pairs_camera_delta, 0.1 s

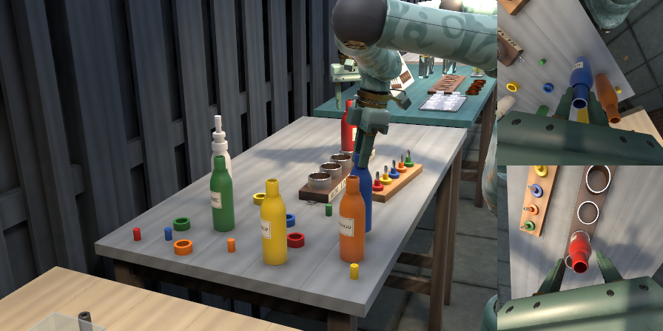R 305 -185 1709, 5 94 33, -100 5 0, 58. L 245 -14 1250, -14 95 29, 18 31 -93, 27. Base. Camera 593, -5 -95 -32

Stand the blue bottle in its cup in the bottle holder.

R: position x=-1 y=-11 z=-3 | L: position x=-6 y=-28 z=+14 rotation rx=+0.9 ry=+7.5 rz=+2.8 grip=-27
